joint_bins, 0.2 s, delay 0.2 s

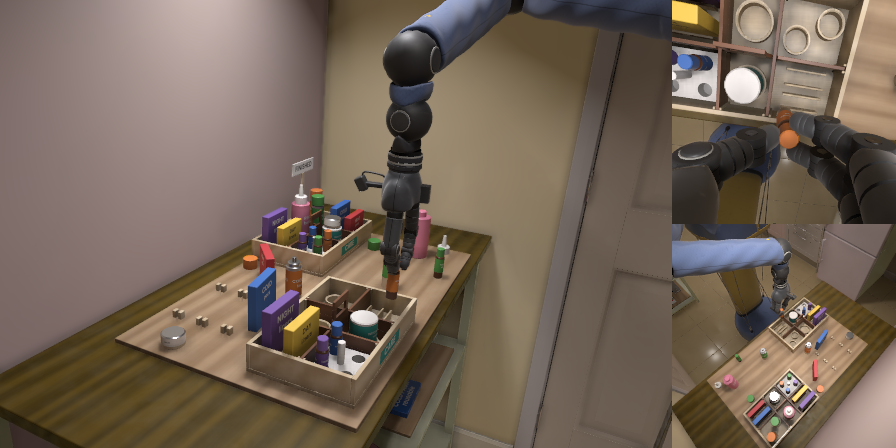R joints 102 39 -116 125 -71 -4 -102, 602 -182 180, 1 -3 -100, 9 -99 3, 6, tips 0 -14 176, 15 14 178, -15 13 177. Torso joints 855. Base. Camera 330 689 568, 39 -86 -34, -90 -43 5

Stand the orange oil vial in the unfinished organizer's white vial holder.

126 110 131 122 129 129 139 0 128 128 128 128 128 128 128 128 128 126 128 128 128
